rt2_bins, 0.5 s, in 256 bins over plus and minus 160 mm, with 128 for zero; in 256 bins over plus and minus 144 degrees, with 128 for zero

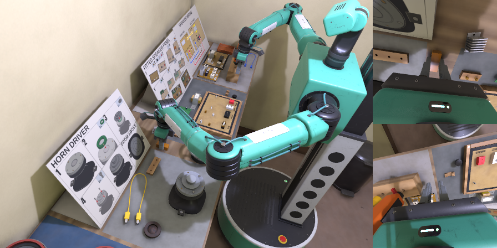R 406 -310 128, 0 0 -100, 2 100 0, 19. L 620 283 20, 0 0 -100, -3 -100 0, 21. Base. Camera 371 1124 950, 14 -73 -67, -95 -29 12

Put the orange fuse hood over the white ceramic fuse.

0 128 128 128 128 128 128 211 103 103 179 128 128 117 227 128 128 128
